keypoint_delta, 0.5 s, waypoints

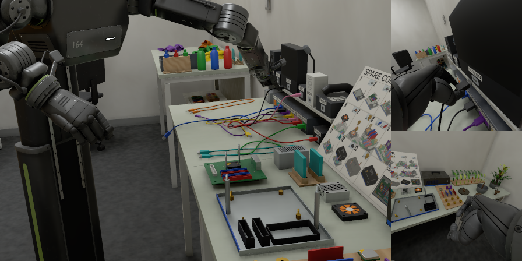R -187 257 797, 31 87 39, 78 0 -63, 8, tips 15 25 91, 15 55 92, 5 36 62, -8 34 56, -18 33 50. L 294 397 1741, 48 85 23, 7 23 -97, 2, tips 17 -33 103, 12 -58 105, 5 -38 52, -9 -36 47, -18 -35 43. Base. Camera 519, -2 30 95, 100 6 0

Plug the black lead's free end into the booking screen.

R500500500496500503503500498i500500500m500500500r500500500l501499500 L501500500499499505500501496t501468479i514552461m500500500r500500500l501501501 B500500500
